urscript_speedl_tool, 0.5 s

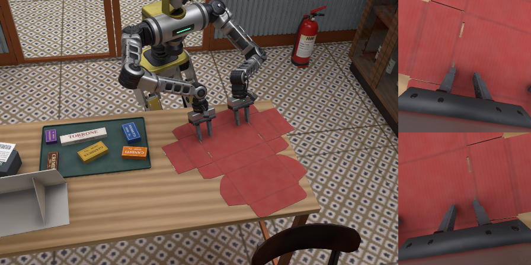R 96 1360 1315, 19 93 -32, -87 1 -50, 40. L 267 1360 1413, 19 92 -33, -87 0 -50, 40. Base. Camera 1377, 4 71 70, 100 -5 0

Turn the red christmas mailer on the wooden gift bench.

speedl(in_tool([0.025, 0.019, -0.016, 0.07, 0.00, -0.18]), a=5) # right
rq_move(162) # right
speedl(in_tool([-0.011, 0.019, -0.030, 0.07, 0.01, -0.19]), a=5) # left
rq_move(162) # left
set_base([0.000, 0.000, 0.000])
